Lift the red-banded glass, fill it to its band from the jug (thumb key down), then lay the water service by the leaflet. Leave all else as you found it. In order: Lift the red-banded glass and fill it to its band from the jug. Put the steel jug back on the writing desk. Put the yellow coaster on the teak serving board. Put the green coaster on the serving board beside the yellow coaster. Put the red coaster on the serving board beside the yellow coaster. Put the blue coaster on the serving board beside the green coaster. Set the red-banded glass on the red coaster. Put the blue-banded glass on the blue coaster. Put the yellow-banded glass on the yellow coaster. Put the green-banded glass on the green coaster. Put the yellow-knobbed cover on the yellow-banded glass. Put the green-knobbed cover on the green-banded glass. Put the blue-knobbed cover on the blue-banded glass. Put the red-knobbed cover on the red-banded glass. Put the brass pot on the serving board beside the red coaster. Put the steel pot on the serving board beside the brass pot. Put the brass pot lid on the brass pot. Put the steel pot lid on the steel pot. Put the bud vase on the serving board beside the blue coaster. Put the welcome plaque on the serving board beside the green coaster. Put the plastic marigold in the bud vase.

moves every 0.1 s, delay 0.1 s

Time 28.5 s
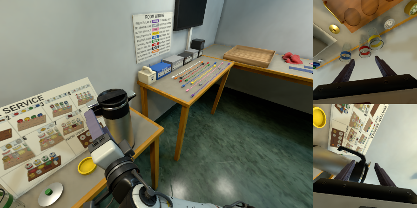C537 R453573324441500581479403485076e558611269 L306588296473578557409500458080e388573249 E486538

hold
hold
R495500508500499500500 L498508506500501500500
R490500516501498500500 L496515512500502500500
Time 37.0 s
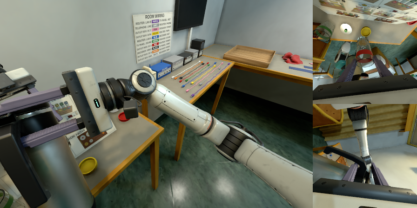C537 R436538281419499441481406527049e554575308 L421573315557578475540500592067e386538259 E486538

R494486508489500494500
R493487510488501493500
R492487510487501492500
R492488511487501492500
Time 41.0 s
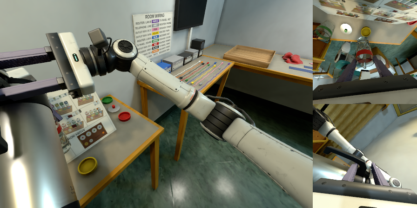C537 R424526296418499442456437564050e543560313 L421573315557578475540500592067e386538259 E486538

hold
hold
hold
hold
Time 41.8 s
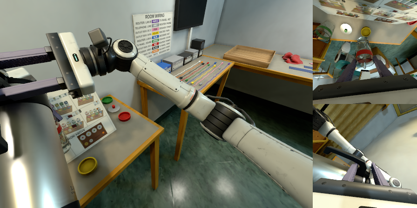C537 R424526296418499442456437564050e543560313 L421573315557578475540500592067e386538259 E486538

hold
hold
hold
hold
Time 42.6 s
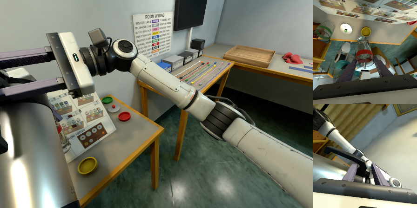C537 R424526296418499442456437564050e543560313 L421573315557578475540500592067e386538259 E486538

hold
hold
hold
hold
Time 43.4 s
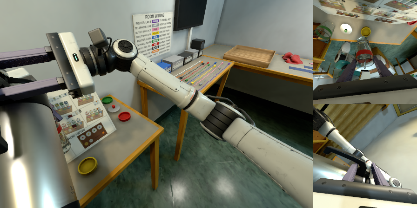C537 R425526296418499442456437564050e543561312 L421573315557578475540500592067e386538259 E486538

R510505486507500505500
R511506485508499505500e511509499
R511507485509499507500e511510498
R512508484510499508500
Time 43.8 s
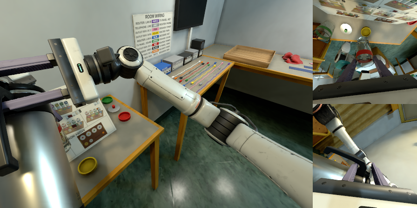C537 R429530290418498443467420550050e548567311 L421573315557578475540500592067e386538259 E486538

R512508484511499508500
R511507485511499508500
R509506487511499508500
R508506488510499508500
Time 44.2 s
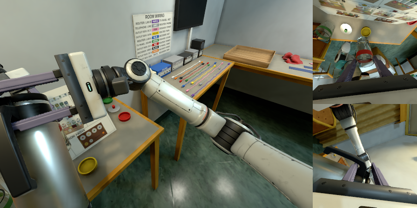C537 R434534284419498442477409535050e552574309 L421574315557578475540500592067e386538259 E486538

R507506490509499507500
R506505492507500506500
R504502495504500503500
R502498497501500501500
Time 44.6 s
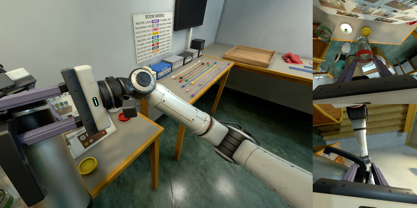C537 R436538281419498442487403522050e554579307 L421574315557578475540500592067e386538259 E486538

hold
R500496499
hold
R501497501
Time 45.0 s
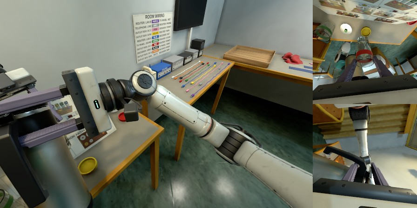C537 R436538280419498441487403521050e554578307 L421574315557578475540500592067e386538259 E486538

R503495506500504500500e508496503
R505494514500508500500e516494505
R507493520500511500500
R509492524500513500500 L501497498
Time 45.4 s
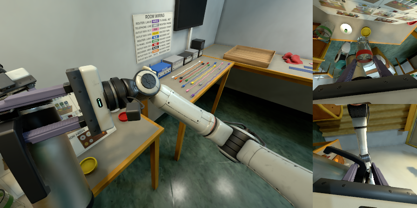C537 R437537285414498448489403522050e560577308 L421573315557578475540500592067e386538259 E486538

R509491525501515501500 L500489494
R509491526501515501500 L499480490500498500500e493490491
R509491526500514501500 L498471486500497500500e490483486
R510490526500514500500 L498467482500497500500e489482484
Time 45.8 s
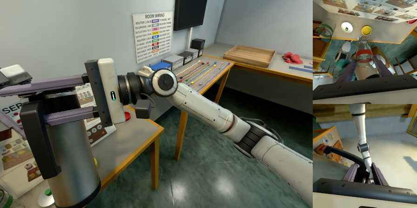C537 R441534298404499471494403523050e571573310 L421565311558578476538500593067e383534255 E486538

R510490526500515500500 L498465482500497500500e490480483
R510490526500515501500 L498467483500498500500e493479485
R511490526500514501500e518484502 L499473486500498500500e494482487
R511490526500514500500 L499481490e497488491
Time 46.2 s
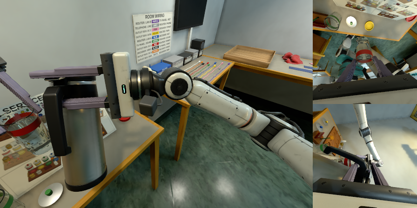C537 R445533310400499494500403524049e580566311 L420553304558578478534501594067e379526248 E486538

R511489526501514500500 L500489494e499493496
R511490526500514501500
R511490526500514502500
R511490525500514502500
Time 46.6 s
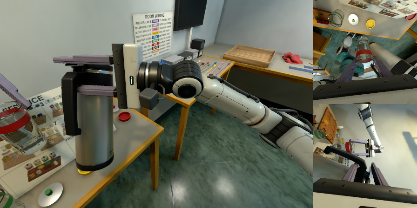C537 R450530322401499516504403523049e582568309 L420550303559578478534501594067e379524247 E486538

R511491526501515501500
R511492526501515501500
R512495526501514501500
R513499525500514501500
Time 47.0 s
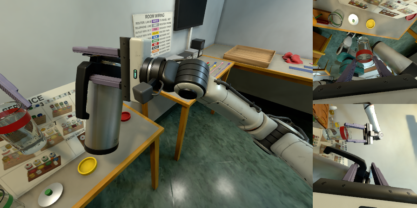C537 R455529334407499538509403520049e579573308 L420550303559578478534501594067e379524247 E486538

R513505525500515501500
R513509525501515501500
R513516525501514500500
R514520525500514500500
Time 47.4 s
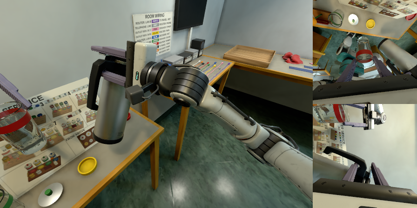C537 R460535346418498558514402517049e576581304 L420550303559578478534501594067e379524247 E486538

R514525524500514500500
R513528522500514500500 L500498499
R512531521500513499500
R511530519500512500500
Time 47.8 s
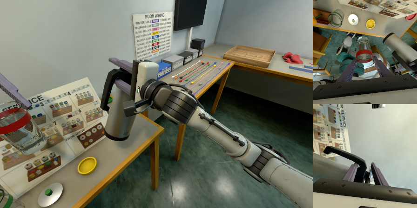C537 R465547356431497572518402513049e573592296 L420550303559578478534501594067e379524247 E486538

R510523514500510500500
R507515509499507499500
R504504504
hold
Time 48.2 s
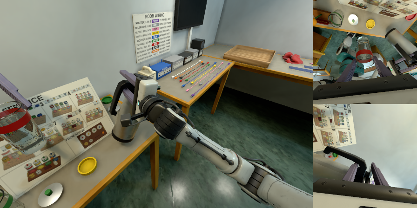C537 R468558362441499581518402512049e571597291 L420550303559578478534501594067e379524247 E486538

hold
hold
R497506495502500499500
R493515492504500497500
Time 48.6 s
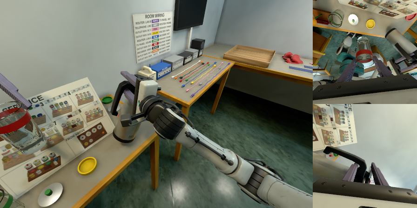C537 R468559362441498581518402510049e571598290 L420550303559578478534501594067e379524247 E486538

R487518488504500495500
R483510486504500493500
R480505484505499492500
R480501484507499492500
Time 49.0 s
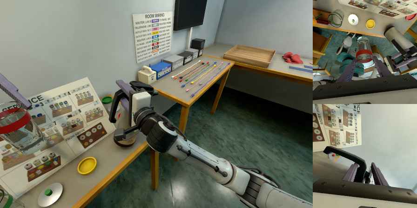C537 R462566357441498581510401505049e566601287 L420550303559578478534501594067e379524247 E486538

R481502485507500492500
R480503485506500492500
R480505485506499492500
R481506485506499492500
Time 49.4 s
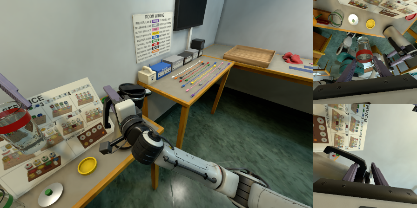C537 R452568350441498580495400494049e560601287 L420550303559578478534501594067e379524247 E486538

R482506486506499493500
R482507487505499493500
R484507488505500493500
R486506490504500494500
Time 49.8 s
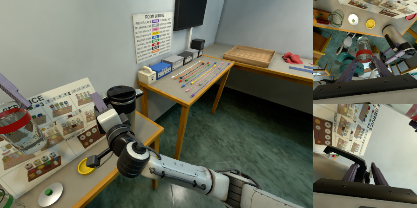C537 R444571344440498580484402485049e554601286 L420550303559578478534501594067e379524247 E486538

R488505491504499495500
R490504492503499496500
R494502495502500498500
hold
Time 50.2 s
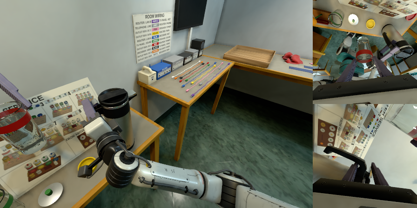C537 R440573341440499580477405481049e551601286 L420550303559578478534501594067e379524247 E486538

hold
R500499498501500501527
hold
hold
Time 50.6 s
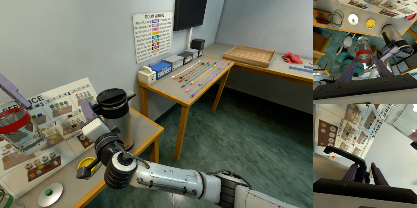C537 R440573341440498580477405481049e551601285 L420550303559578478534501594067e379524247 E486538

hold
hold
hold
hold
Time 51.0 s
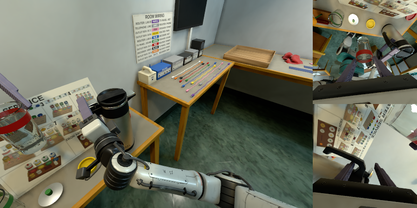C537 R440573341440497580478404480076e551602285 L420550303559578478534500594067e379524247 E486538

hold
R508501493499500500500
R516501484498499500500
R521501475498499500500
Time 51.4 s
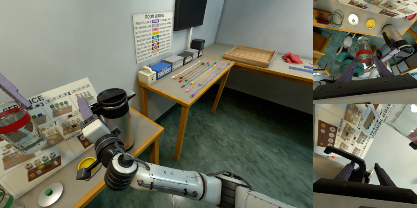C537 R443573337439499579478404482076e554603284 L420550303559578478534500594067e379524247 E486538

R522498471
R513488479496497498500
R503478491493492495507
R495470499493489493500e495474534
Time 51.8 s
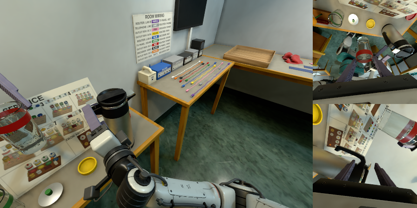C537 R449569329434506575476404486076e558602285 L420550303559578478534500594067e379524247 E486538

R491467500493488491511e490466539
R492469496495489488500e488463537
R496473492497490486500e487463532
R502476493498493485500
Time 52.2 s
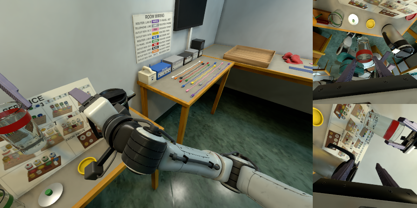C537 R447556327426523563461409488087e553587301 L420551303559578478534500594067e379524247 E486538

R508478496498497485500
R516481503498504486500
R521485509499510487500
R519489510499510490500
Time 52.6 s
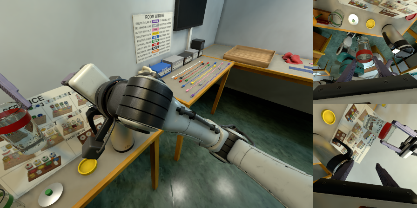C537 R452548328433538564444418491087e545571309 L420551303559578478534501594067e379524247 E486538

R515492508499508494500
R508496505
R502498501
hold
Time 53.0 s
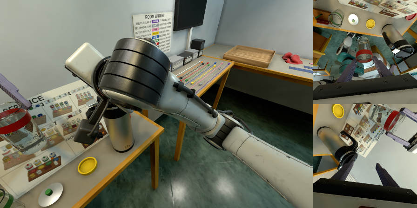C537 R457545331442544569437422497087e543567311 L420551303559578478534501594067e379524247 E486538

hold
B500500501
B500500509
B500500525
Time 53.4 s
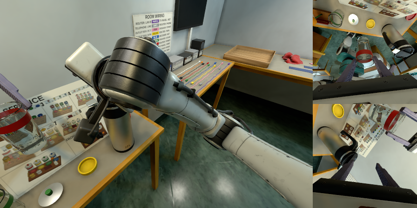C537 R457545331442544569437422497087e543567311 L420550303558578478534501594067e379524247 E486538

L499499499 B500500541
R498500499 L498498498500499499500 B500500554
B500500562
B500500564
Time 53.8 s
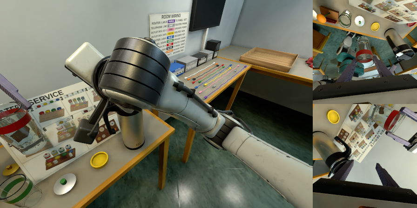C537 R456545331442544569437422497087e543567311 L419550303559578479533500594067e379525247 E486538

L500499500 B500500561
B500500553
B500500541
B500500525
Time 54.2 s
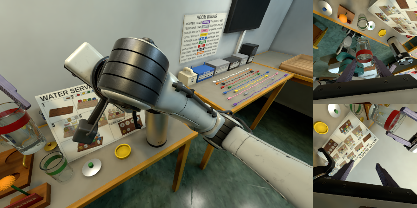C537 R456545331443544569437422497087e543567311 L419550303559578479533500594067e379525247 E486538

R502500500 L501499501
L502499501
R502500501500500500500
hold
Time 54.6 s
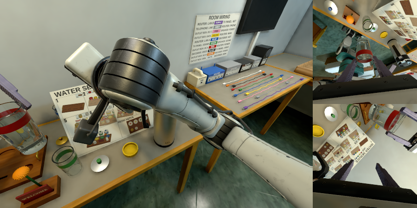C537 R457545331443544569437422497087e543567311 L420550303559578479533501594067e379525247 E486538

hold
hold
hold
R502514501498499496500
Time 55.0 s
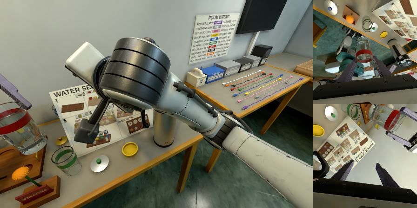C537 R457545331443544569437422497087e543567311 L420550303559578479533500594067e379525247 E486538

R504530502496498491500
R506542504495498487500
R507548504493497485500
R507551503492497484500
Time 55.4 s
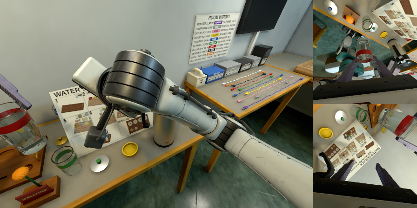C537 R459562332450559563424435500087e547570310 L420550303559578479533500594067e379525247 E486538

R508551504493497484500
R508552504493497484500e504510496
R508551503493497484500e502511495
R508550503493497484500
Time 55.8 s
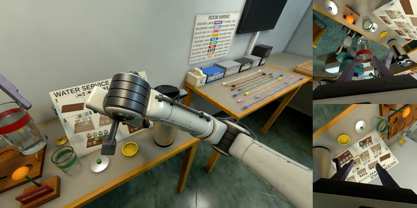C537 R462585334464576554410456502087e549574309 L420550303559578479533500594067e379525247 E486538

R509550503493497484500
R509550503493497484500
R509549503493497485500
R509548503492497485500
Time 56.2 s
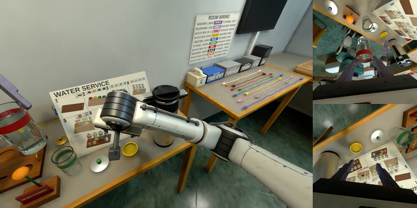C537 R466605336480587546403477501087e548576307 L420551303559578479533500594067e379525247 E486538

R509546503493497485500
R507538503495498488500
R505527502496498492500
R503513501498499496500
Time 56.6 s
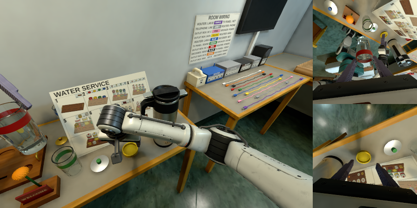C537 R470625337498593536400499498087e544577306 L420551303559578479533500594067e379525247 E486538

hold
R500500500
R500500500500500500500
hold
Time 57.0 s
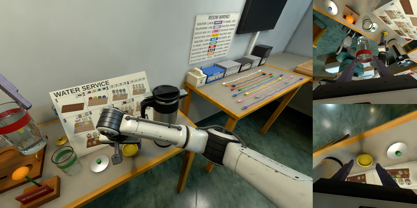C537 R470626337499593536400500498087e544578306 L420551303559578479533500594067e379525247 E486538

R500500500
R500507503
R501514506
R501516506
